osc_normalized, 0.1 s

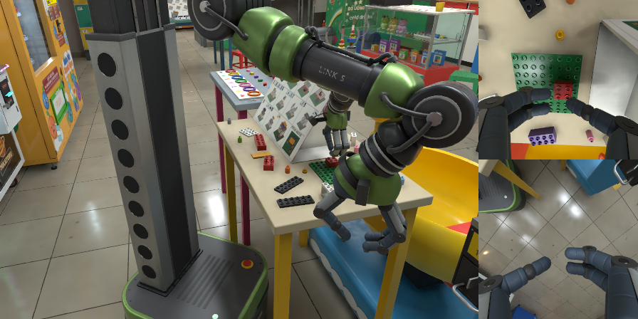R 577 -361 166, 0 0 -100, 100 0 0, 19, tips 0 -18 129, 12 17 131, -12 17 131. L 439 165 54, 3 -2 -100, -56 82 -4, 20, tips 0 19 129, 12 -18 130, -12 -18 130. Base. Camera 605 -820 542, -39 80 -46, 90 43 -3

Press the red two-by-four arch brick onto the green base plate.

[0.000, 0.000, 0.000, 0.000, 0.000, 0.000, 0.70, 0.000, 0.000, 0.000, 0.000, 0.000, 0.000, 0.000, 0.000, 0.000, -0.057, -0.081, 0.003, -0.026, -0.030, -0.253, 0.71, 0.000, 0.000, 0.000, 0.000, 0.000, 0.007, 0.000, -0.004, 0.007, 0.000, 0.000, 0.000]
